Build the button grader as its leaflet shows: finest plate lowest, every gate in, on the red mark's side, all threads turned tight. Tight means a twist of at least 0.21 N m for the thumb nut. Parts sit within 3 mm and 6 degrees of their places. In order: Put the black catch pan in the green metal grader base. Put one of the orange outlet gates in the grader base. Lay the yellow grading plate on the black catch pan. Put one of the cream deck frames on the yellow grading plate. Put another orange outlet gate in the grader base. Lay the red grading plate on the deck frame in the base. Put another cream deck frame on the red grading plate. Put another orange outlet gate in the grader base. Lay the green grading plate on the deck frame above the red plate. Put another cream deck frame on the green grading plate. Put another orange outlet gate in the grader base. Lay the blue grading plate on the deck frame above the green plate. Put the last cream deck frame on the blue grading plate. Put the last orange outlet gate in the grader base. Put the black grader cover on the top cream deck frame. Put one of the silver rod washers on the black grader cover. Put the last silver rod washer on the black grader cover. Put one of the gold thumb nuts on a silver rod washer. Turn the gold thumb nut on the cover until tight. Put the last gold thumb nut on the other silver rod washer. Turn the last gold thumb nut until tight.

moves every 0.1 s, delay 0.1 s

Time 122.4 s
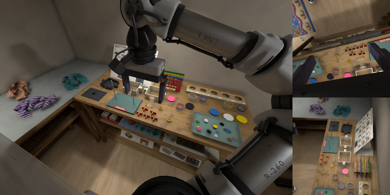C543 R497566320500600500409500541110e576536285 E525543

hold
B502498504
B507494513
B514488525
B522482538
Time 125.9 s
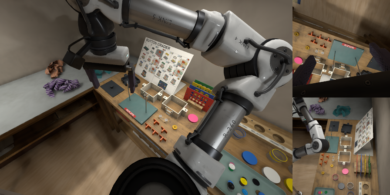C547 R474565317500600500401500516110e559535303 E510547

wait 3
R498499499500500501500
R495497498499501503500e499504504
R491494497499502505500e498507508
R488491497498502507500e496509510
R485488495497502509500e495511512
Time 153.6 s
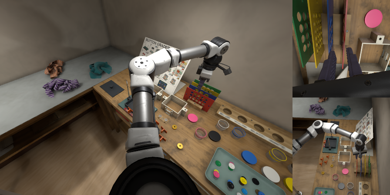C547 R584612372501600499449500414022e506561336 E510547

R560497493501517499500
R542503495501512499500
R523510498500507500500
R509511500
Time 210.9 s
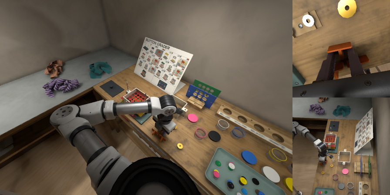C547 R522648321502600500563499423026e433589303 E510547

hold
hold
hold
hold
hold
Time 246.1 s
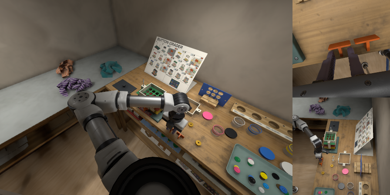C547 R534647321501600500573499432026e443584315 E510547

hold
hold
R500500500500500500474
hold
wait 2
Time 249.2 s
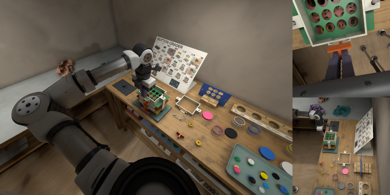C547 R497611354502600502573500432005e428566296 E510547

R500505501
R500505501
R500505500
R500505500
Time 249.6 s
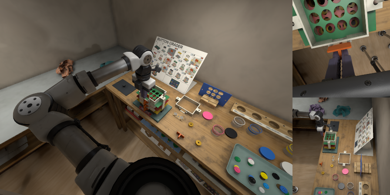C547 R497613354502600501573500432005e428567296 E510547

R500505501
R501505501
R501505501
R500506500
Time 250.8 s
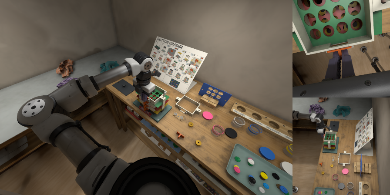C547 R498619354502600502573500432005e428570296 E510547

hold
R500501500499500500510
hold
hold
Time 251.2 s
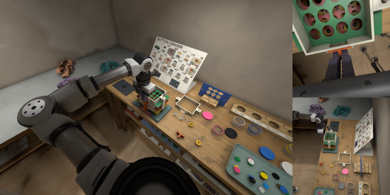C547 R497620354502600501573499432005e428570296 E510547

hold
hold
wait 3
R501489500
R505479498500502500507
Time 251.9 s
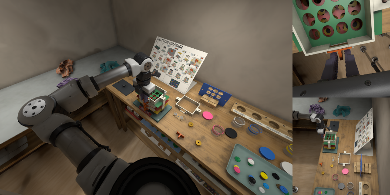C547 R498620354502600501573499432015e428570296 E510547

R523482490500508501500
R542491481500514501500
R554498475500518500500
R556499473500519500500
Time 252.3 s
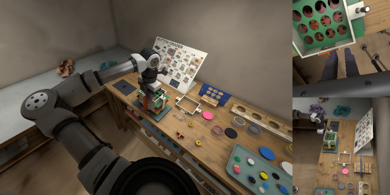C547 R509613349501600501563500423022e434566303 E510547

R556500473500519500500
R557500474500519500500e534500534
R557500474500519499500
R557500474500519499500
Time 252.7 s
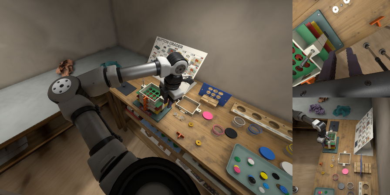C547 R533614338501600501539500408022e448565317 E510547

R556500477500519500500
R556500482499519500500
R556500491499519500500
R555499500500519500500
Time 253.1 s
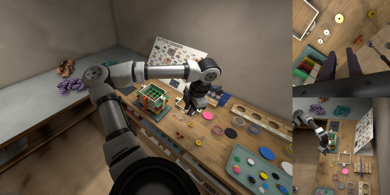C547 R557614329501600500513500401022e470563329 E510547

R553498510500519499500
R552498518500519499500
R551498527500519499500
R551498534501519500500
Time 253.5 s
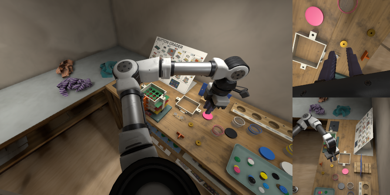C547 R579613334501600499485500401022e492563335 E510547

R551497537501519500500
R551497538501519500500
R550497538500519499500
R550497538500519499500
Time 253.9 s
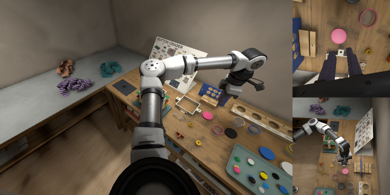C547 R601612349500600499458499409022e515564335 E510547

R548497538501518499500
R545498536501517500500
R533504527501513500500
R519511516501508499500
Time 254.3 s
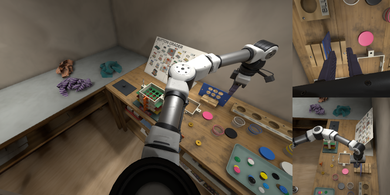C547 R620611363500600498436499423022e540565329 E510547

R508512510501504499500
R504508506
R503503503501501500500
R501501502
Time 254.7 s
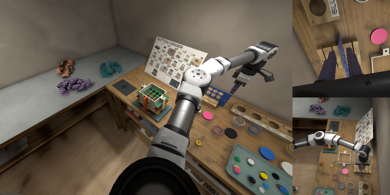C547 R624615366501600499432500426022e544567327 E510547

hold
hold
hold
R500506500
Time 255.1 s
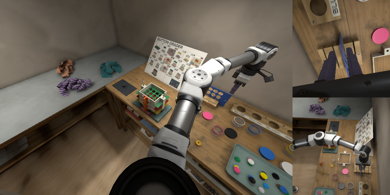C547 R624615367501600500432500427022e544567327 E510547

R500512500
R500518501
R500521501
R500520500
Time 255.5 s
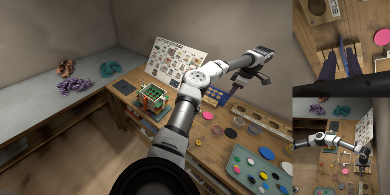C547 R624622367501600499432500427022e543570328 E510547

R500516500
R500510500
hold
hold
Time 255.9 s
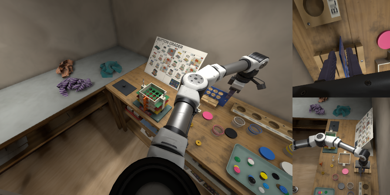C547 R624626367501600500432500427022e543572328 E510547

R500499500500500500478
hold
R500500500
hold
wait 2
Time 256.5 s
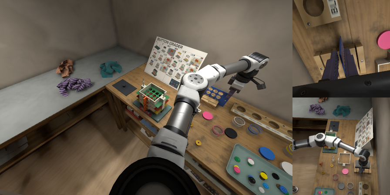C547 R624626367501600499432500427006e543572328 E510547

hold
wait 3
R502495498
R506489494
R510479489501498499500
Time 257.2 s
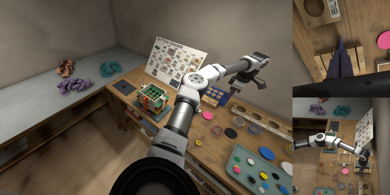C547 R625624366501600499432500427003e544571328 E510547

R511470486502495498500
R503457485505484494500
R493446485508472489500
R485442486509466485500e450471513
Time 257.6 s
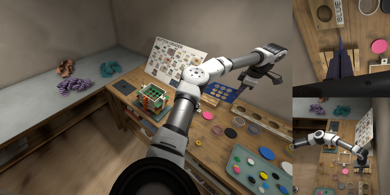C547 R627607360509599508450511414003e536562329 E510547

R480445487507466483500e449475510
R468461493505466481500
R455478499504466480500
R444491504503467478500
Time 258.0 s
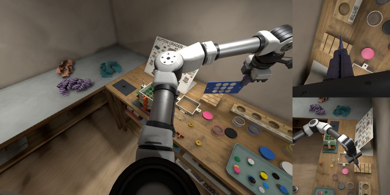C547 R614590357526593525502526403003e511554334 E510547

R440496505502468477500
R438498505500469476500e416518494
R437498505498471475500e419525487
R437498505497472473500e420530479
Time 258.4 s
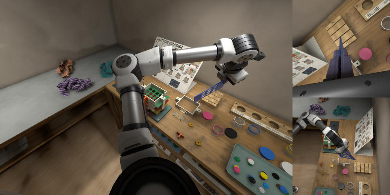C547 R589588358542581542551517416003e476560331 E510547

R437497505497473472500e424537472
R438497505496474471500
R438497505494476470500
R438497505493478469500
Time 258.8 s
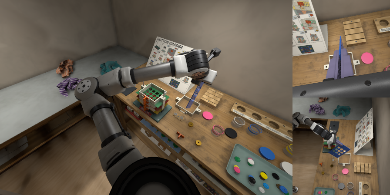C547 R562587360555563556579483441003e446579317 E510547

R438497505493480468500
R438496505492482467500
R437496504491483466500
R437496504490485465500
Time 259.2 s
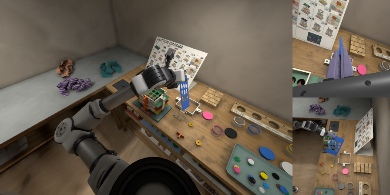C547 R536585362563541566573440467003e430609290 E510547

R437496504490488465500
R437496504490490464500e512559438
R439499504490491464500
R453512503489493464500
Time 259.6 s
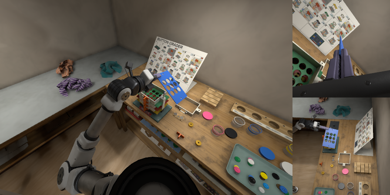C547 R512583363567519571541410485003e432629270 E510547

R470527502489496466500
R486530502493498476500
R496526501497499489500
R500518500498500496500
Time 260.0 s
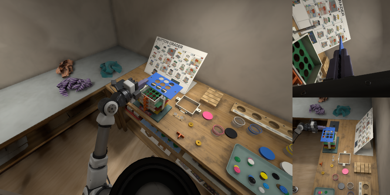C547 R501594364567499574501400498003e453654253 E510547

R501511500
R501505500
R500502500
hold
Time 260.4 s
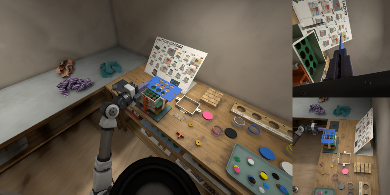C547 R501597364567499574500400499003e455656252 E510547

hold
hold
R496501504500500499500
R491501509
R483503516
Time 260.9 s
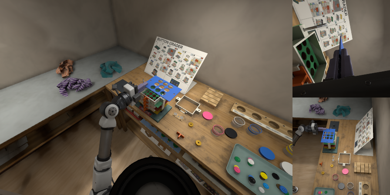C547 R499597365567498574499400499003e454655252 E510547

R478504520
R480506519
R486506514
R491505508
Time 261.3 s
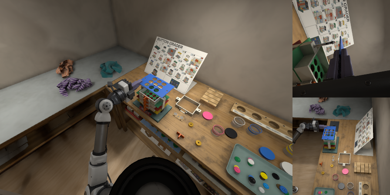C547 R491600373567499574499400499003e450652256 E510547

R495503504
R497502502
R499501501
hold
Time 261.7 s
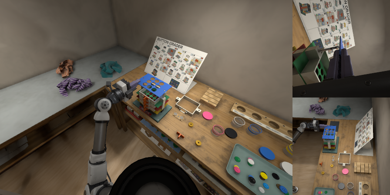C547 R490601374567499574499400499003e450652256 E510547

hold
R500501500
R500504500
R500506500
R500506500
R500504500
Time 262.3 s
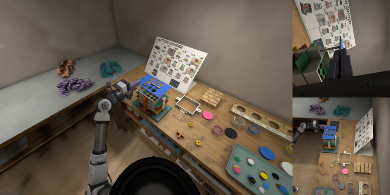C547 R490602374567498574499400499003e451653256 E510547

R500502500
hold
hold
R500512501
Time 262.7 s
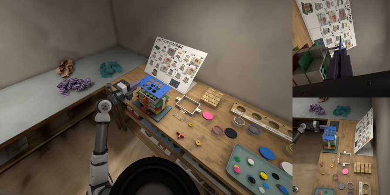C547 R490603374567499574499400499003e452653255 E510547

R500524501
R500528500
R500523500
R501514500
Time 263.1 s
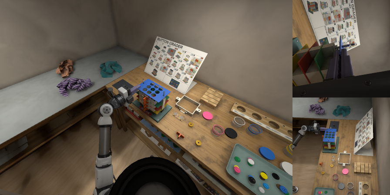C547 R490613374567498574499400499003e459658253 E510547

hold
hold
R500500500500500500512
hold
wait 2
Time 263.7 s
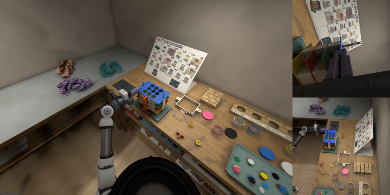C547 R490614374567498574499400499003e460659252 E510547

hold
hold
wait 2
R495500495
R489499488500500501513
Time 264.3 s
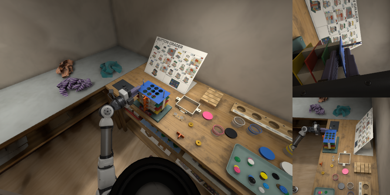C547 R490614374567498574499400499015e460659252 E510547

R482492481497500502500
R478482476494500505500
R480470476491500509500
R489463480488500512500
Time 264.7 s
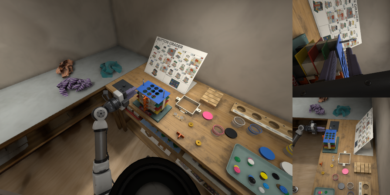C547 R482609366567506574504400504028e451653247 E510547

R511471491485501513500
R532484501485500513500
R550496510485500514500
R559502515486500514500
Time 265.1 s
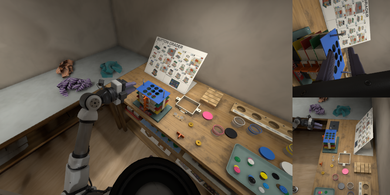C547 R489599363563534570522406525028e431632257 E510547

R562504517486500513500
R563504516486500513500
R563504516485500513500
R562504516485500513500
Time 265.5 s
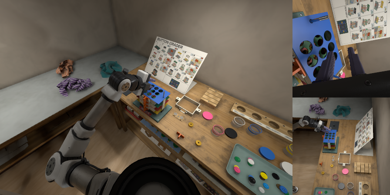C547 R516601370555559559540419544028e428609287 E510547

R562504515486500514500
R562503515486500514500
R562503515486499514500
R561503515485499513500
